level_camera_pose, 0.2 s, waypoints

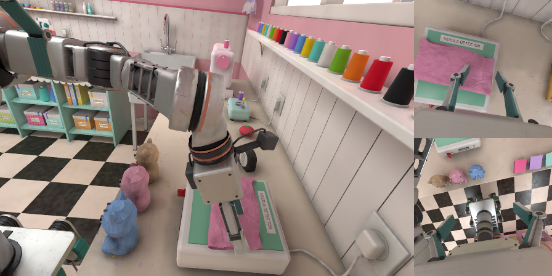R -253 120 273, 0 100 0, -3 0 -100, 144. L 94 351 265, 38 93 -1, -3 0 -100, 72. Camera 1296, 5 52 85, 100 -9 0
R437530318500600500497500400144 L523588316538593499497500400072

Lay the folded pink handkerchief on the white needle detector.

L518576319537593499497500400106
